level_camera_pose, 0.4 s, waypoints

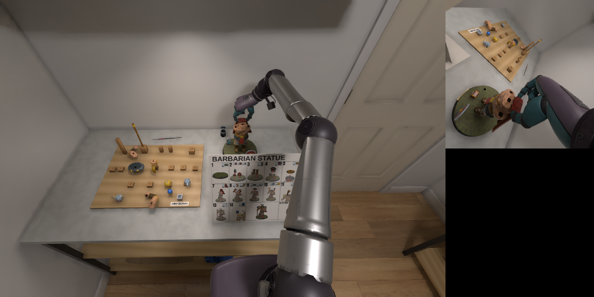R 92 608 722, 0 99 16, -100 1 -7, 21, tips 15 22 124, 15 71 126, 6 45 63, -10 43 56, -22 42 51. Base. Camera 828, 0 75 66, 100 0 0
R523652431500599516400501493021t500500500i500500500m500500500r500500500l500500500 B500500500

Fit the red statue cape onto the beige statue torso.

R523653430500599516400501493006t501512497i502487497
